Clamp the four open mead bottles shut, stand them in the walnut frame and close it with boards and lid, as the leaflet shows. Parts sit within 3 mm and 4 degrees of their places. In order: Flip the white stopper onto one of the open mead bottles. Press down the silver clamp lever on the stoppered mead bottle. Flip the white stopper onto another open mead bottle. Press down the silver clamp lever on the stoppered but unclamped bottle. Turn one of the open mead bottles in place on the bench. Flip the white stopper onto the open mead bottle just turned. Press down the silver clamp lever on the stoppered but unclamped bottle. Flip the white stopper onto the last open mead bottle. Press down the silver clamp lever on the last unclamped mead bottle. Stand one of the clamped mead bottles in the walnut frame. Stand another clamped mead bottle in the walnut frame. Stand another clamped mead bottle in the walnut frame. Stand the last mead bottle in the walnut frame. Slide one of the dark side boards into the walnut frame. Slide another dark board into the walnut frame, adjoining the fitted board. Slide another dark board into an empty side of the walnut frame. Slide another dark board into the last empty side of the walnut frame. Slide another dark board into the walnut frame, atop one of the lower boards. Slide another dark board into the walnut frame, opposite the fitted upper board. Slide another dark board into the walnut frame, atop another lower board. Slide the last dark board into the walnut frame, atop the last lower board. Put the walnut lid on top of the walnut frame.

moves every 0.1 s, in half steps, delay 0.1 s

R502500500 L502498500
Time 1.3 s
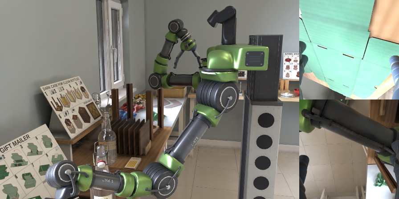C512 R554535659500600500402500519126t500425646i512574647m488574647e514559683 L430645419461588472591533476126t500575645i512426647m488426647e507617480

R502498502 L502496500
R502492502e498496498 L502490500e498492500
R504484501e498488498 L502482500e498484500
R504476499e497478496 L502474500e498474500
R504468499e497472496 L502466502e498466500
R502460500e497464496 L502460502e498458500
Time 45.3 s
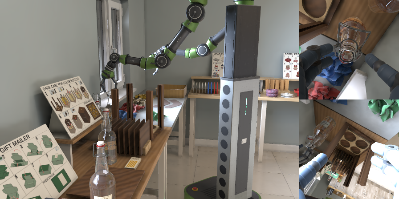C512 R500561831471582451589542516069t500456645i512543646m488543646e608519819 L425588760508600501401508487049t500534646i512467647m488467647e523533741

Lt500495500i500505500m500505500
L504498499t500495500i500505500m500505500
Lt500495500i500505500m500505500
Lt500495500i500505500m500505500
Lt500495500i500505500m500505500
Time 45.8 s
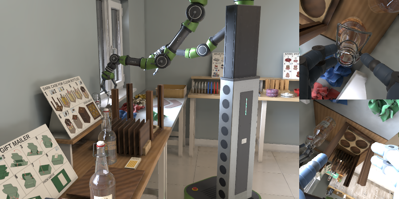C512 R500561831471582451589542516069t500456645i512543646m488543646e608519819 L425589760508600501401508487033t500525646i512475647m488475647e523533741

Lt500495500i500505500m500505500
Lt500495500i500505500m500505500
Lt500495500i500501500m500505500
Lt500495500m500505500
Lt500495498i500506498m500504498
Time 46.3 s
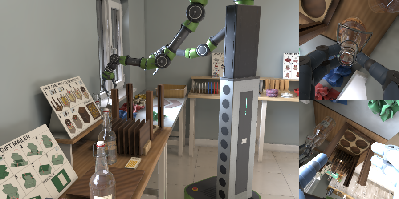C512 R500561831471582451589542516069t500456645i512543646m488543646e608519819 L425589760508600501401508487022t500519646i512479647m488481647e523533741

Lt500484493i500516495m500513495
Lt500478489i500520492m500518492
Li500519493
Li500520493
L504494497t500477489i500522492m500520492
L504492497500496500500t500475487i500524490m500522491
L504490497500486502500t500472485i500526489m500524490
L504490497500476502500
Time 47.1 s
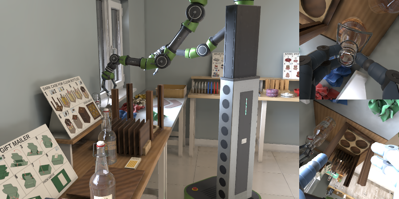C512 R499561831471582451589542516069t500456645i512543646m488543646e608519819 L425589760508600502402508484018t500516645i512481647m488483646e523533741

L504490499500468502500m500524489
L504490499500464500500
L504490499500462500500
L504490499500462500500
L504490499500462500500
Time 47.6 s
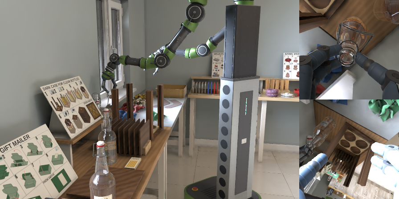C512 R499561831471582451589542516069t500456645i512543646m488543646e608519819 L425589760507600504409508459017t500516645i512481647m488483646e522532742

L504490497500460500500
L504490497500460500500
L504490497500460500500
L504490497500462500500
L504492497498462500500
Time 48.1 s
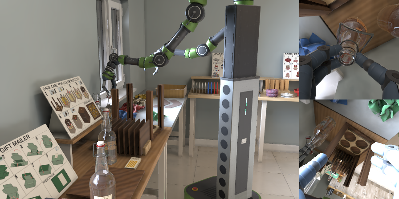C512 R499561831471582451589542516069t500456645i512543646m488543646e608519819 L425589759506600506424508436017t500516645i512481647m488483646e520531743

L506492497498460500500
L506490499500460500500
L506490499500460500500
L504492497500462500500
L504492497500462500500
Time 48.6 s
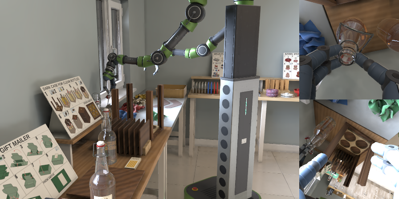C512 R499561831471582451589542516069t500456645i512543646m488543646e608519819 L425589759504600507446508416017t500516645i512481647m488483646e517528745

L506492497500462500500
L506492497500466500500
L506494499500472500500
L506496499
L506498499500492500500
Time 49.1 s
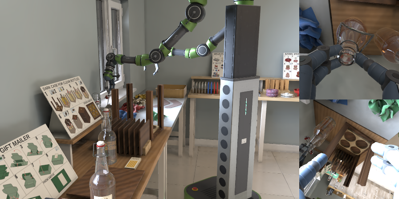C512 R499561831471582451589542516069t500456645i512543646m488543646e608519819 L425589759502600508468508406017t500516645i512481646m488483646e514525746

hold
hold
hold
hold
hold
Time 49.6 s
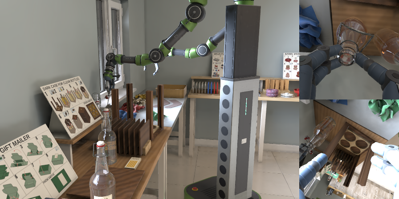C512 R500561831471582451589542516069t500456645i512543646m488543646e608519819 L426589759502600508470508405017t500516645i512481646m488483646e513524746

L506498499
hold
hold
Lt500485494i500513496m500513496
Lt500499500i500501500m500500501
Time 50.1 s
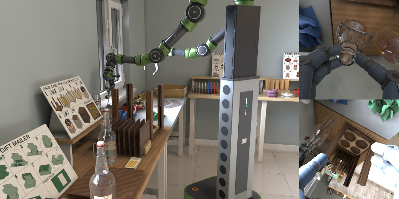C512 R500561831471582451589542516069t500456645i512543646m488543646e608519819 L426589759502600508470508405018t500516645i512481647m488483646e513525746

Lt500501500i500499500m500499500
L506498499t500502500i500497500m500497500
Lt500503499i500496499m500497499
Lt500508500i500492500m500492500
Lt500519500i500485500m500483500
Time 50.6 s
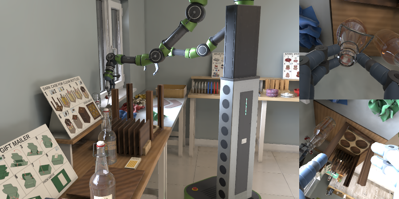C512 R500561831471582451589542516069t500456645i512543646m488543646e608519819 L426589759502600508470508405025t500520645i512477646m488479647e513525746

Lt500521500i500483500m500481500
Lt500515500
hold
hold
hold
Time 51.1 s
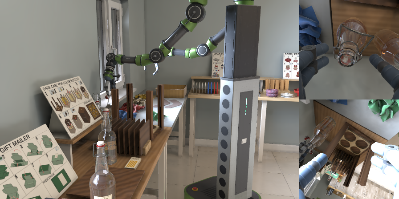C512 R500561831471582451589542516069t500456645i512543646m488543646e608519819 L426589759502600508470508405066t500542645i512459646m488459646e513525746

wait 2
L504490499
L504478499
L504466499
L504460499
L504458499
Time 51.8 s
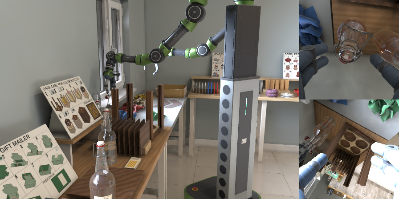C512 R500561831471582451589542516069t500456645i512543646m488543646e608519819 L426585759502600508470508405066t500542645i512459646m488459646e514525746

L504458499
L504466499
L504478499
hold
hold
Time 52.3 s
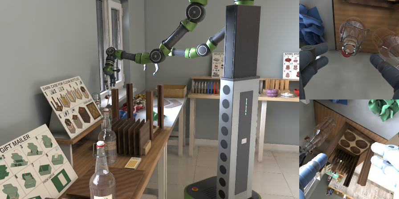C512 R500561831471582451589542516069t500456645i512543646m488543646e608519819 L426579759502600508470508405066t500542645i512459646m488459646e514525746

hold
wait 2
R511508494501504496500t500492500i500508500m500508500 L504484499500496502500t500502500i500498500m500498500
R522520488503510491500t500483500i500516500m500516500 L504474501503490506500
R535540480505518485500t500476500i500523500m500523500 L505470507509474515500m500498500
R546552474509522480500t500479501i500520501m500520501 L508478513514458522500
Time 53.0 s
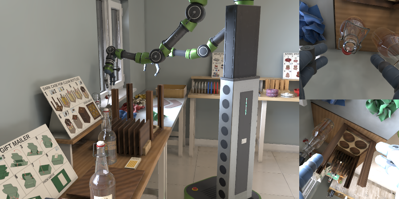C512 R502565829472584453592537512099t500441646i512557647m488557647e611523817 L426576760498599510476509403069t500543645i512458646m488458646e515526746

R553560468508526478500t500488501 L512484520517446527500
R554560470510528478500t500492499i500509499m500509499 L514486524519440529500
R546552474509524482500i500505499m500505499 L513488528520438531500
R533538482506518487500t500497499 L511490528520438531500
R520522488503510491500 L512492530520438531500
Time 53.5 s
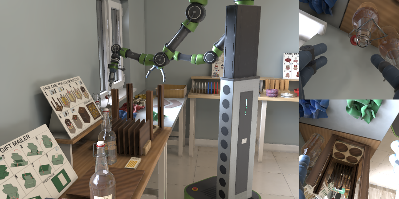C512 R512576824477590463597524497126t500426645i512573647m488573647e620533809 L427573765472595516512520403069t500544645i512458646m488457646e521531746

L512494532520438531500
L512496532520438531500
L513500530520438531500
L513502528519440529500
L515504526521440529500
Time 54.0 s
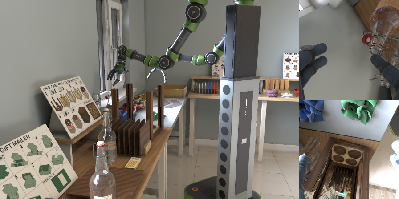C512 R513578823479591464598521494126t500425645i512574646m488574646e622534807 L429573772442581508550543425069t500544645i512458646m488457646e531537747

L512508522521440527500
L512514522521440527500
L512516520519442527500
L513520518519442527500
L515522516521440525500
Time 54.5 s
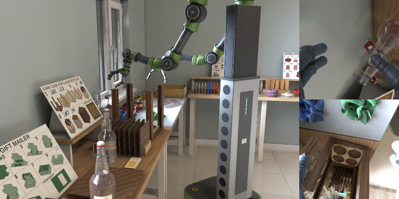C512 R513578823479591464598521494126t500425645i512574646m488574646e622534807 L430576777427567489565564460069t500544645i512458646m488457646e536539749

L515524514521440527500
L515524514521440527500
L514524512521440527500
L514524512521440527500
L514524510523438528500
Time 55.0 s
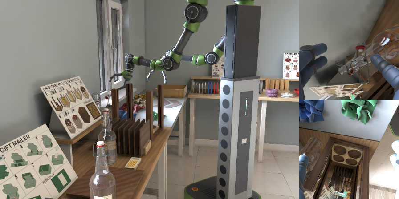C512 R513578823478591464598521494126t500425645i512574646m488574646e622534807 L433582779425556464559581502069t500544645i512458646m488457646e537539752

L512522508521440527500
L509520505521444525500
L497518496515460518500
L490518488510476510500
L489512486505490505500
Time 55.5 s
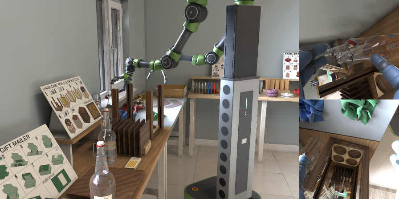C512 R513578823478591464598521494126t500425645i512574646m488574646e622534807 L433587779434550444539586532069t500544645i512458646m488457646e534536756

hold
R504498499
hold
hold
hold
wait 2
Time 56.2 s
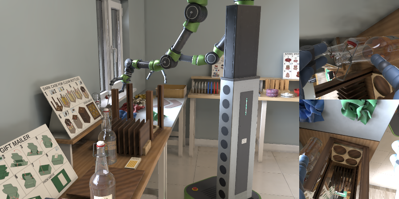C512 R513578823478591464598521494126t500425645i512574646m488574646e622534807 L432588778434550444538587533069t500544645i512458646m488457646e534536756

L500498500
hold
L502496500
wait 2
L489508486
L475518474500502500500
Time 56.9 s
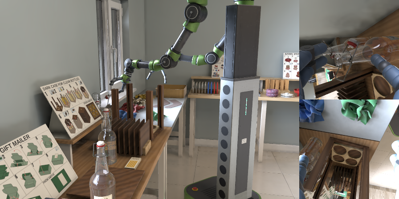C512 R513578823478591464598521494126t500425645i512574646m488574646e622534807 L431588778434550444538587533069t500544645i512458646m488457646e533536756

L458530459
L451538452498504500500
L450540450
L455538451
L460526456
